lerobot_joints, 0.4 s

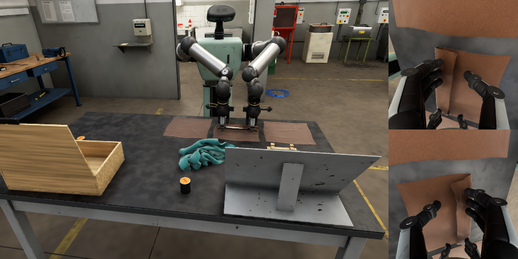R joints 111 -7 -132 67 -57 49 -8, 562 18 41, -23 3 -97, -97 12 23, 49, tips 0 -34 145, 23 30 147, 0 33 146, -23 32 146. L joints 109 15 -129 72 -73 38 -44, 579 175 42, -24 3 -97, 97 -11 -24, 42, tips 0 30 145, 23 -28 147, 0 -29 147, -23 -29 147. Torso joints 689. Base. Camera 1820 -47 666, -88 -7 -46, -6 100 -3
{"right_j1.pos": 110.8, "right_j2.pos": -6.6, "right_j3.pos": -132.3, "right_j4.pos": 66.6, "right_j5.pos": -57.0, "right_j6.pos": 49.0, "right_j7.pos": -7.8, "right_grip.pos": 39, "right_thumb_x.pos": 0.0, "right_thumb_y.pos": -34.0, "right_thumb_z.pos": 144.6, "right_index_x.pos": 23.0, "right_index_y.pos": 30.2, "right_index_z.pos": 146.8, "right_middle_x.pos": 0.0, "right_middle_y.pos": 32.8, "right_middle_z.pos": 146.4, "right_ring_x.pos": -23.0, "right_ring_y.pos": 31.9, "right_ring_z.pos": 146.3, "left_j1.pos": 109.4, "left_j2.pos": 14.6, "left_j3.pos": -129.4, "left_j4.pos": 72.3, "left_j5.pos": -73.0, "left_j6.pos": 38.2, "left_j7.pos": -44.1, "left_grip.pos": 33, "left_thumb_x.pos": 0.0, "left_thumb_y.pos": 30.3, "left_thumb_z.pos": 144.9, "left_index_x.pos": 23.0, "left_index_y.pos": -27.7, "left_index_z.pos": 146.7, "left_middle_x.pos": 0.0, "left_middle_y.pos": -28.9, "left_middle_z.pos": 146.7, "left_ring_x.pos": -23.0, "left_ring_y.pos": -28.7, "left_ring_z.pos": 146.8, "t1.pos": 689.0, "forward.pos": 0.0, "left.pos": 0.0, "turn_left.pos": 0.0}

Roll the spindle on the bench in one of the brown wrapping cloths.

{"right_j1.pos": 112.7, "right_j2.pos": -4.8, "right_j3.pos": -130.2, "right_j4.pos": 70.9, "right_j5.pos": -56.9, "right_j6.pos": 43.8, "right_j7.pos": -5.7, "right_grip.pos": 40, "right_thumb_x.pos": 0.0, "right_thumb_y.pos": -34.9, "right_thumb_z.pos": 144.7, "right_index_x.pos": 23.0, "right_index_y.pos": 33.3, "right_index_z.pos": 146.8, "right_middle_x.pos": 0.0, "right_middle_y.pos": 32.9, "right_middle_z.pos": 146.7, "right_ring_x.pos": -23.0, "right_ring_y.pos": 32.9, "right_ring_z.pos": 146.4, "left_j1.pos": 111.0, "left_j2.pos": 17.7, "left_j3.pos": -127.0, "left_j4.pos": 77.5, "left_j5.pos": -71.3, "left_j6.pos": 33.2, "left_j7.pos": -40.6, "left_grip.pos": 33, "left_thumb_x.pos": 0.0, "left_thumb_y.pos": 30.6, "left_thumb_z.pos": 144.8, "left_index_x.pos": 23.0, "left_index_y.pos": -29.3, "left_index_z.pos": 146.7, "left_middle_x.pos": 0.0, "left_middle_y.pos": -28.8, "left_middle_z.pos": 146.6, "left_ring_x.pos": -23.0, "left_ring_y.pos": -29.2, "left_ring_z.pos": 146.3, "t1.pos": 689.0, "forward.pos": 0.0, "left.pos": 0.0, "turn_left.pos": 0.0}
